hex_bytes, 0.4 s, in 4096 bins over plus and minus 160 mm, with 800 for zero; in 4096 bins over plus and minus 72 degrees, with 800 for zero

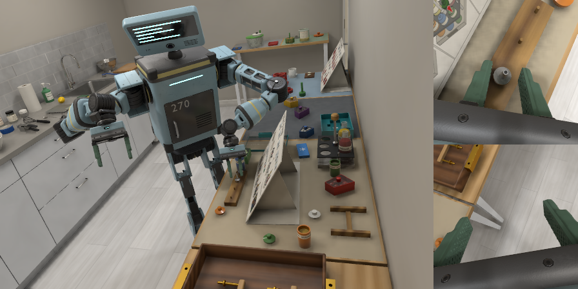R -433 482 958, 16 77 -62, -96 -1 -26, 90. L -50 766 1197, 1 77 -63, -100 0 -2, 34. Base. Camera 1682, -8 45 89, 98 17 0

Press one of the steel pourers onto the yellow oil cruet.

8008008008008008002EE80180184C800800800B01800800800
